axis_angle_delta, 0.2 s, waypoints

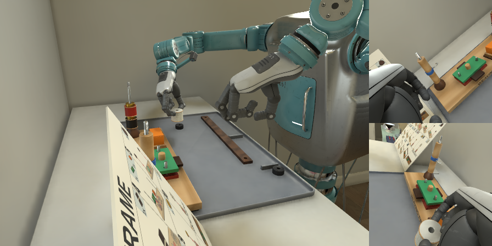R 517 -42 108, -30 27 -91, 67 74 0, 18, tips 17 23 107, 17 69 108, 6 44 66. L 469 280 198, -3 -19 -98, -99 15 0, 17, tips 17 -24 106, 17 -70 107, 6 -44 74. Base. Camera 708 698 384, -26 -89 -37, -96 28 -1

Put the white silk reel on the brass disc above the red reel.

right position: 5.7 -3.7 7.7; rotation: 0.00 0.00 -1.00 9.1; gripper: 1.4; thumb: 0.0 0.1 0.0; index: 0.0 -0.4 -0.1; middle: 0.0 0.0 0.0
left position: 0.0 0.0 0.0; rotation: -0.86 -0.51 0.01 0.4; gripper: 1.9; index: 0.0 -0.1 0.1; middle: 0.0 0.0 0.0
base: 0.0 0.0 0.0
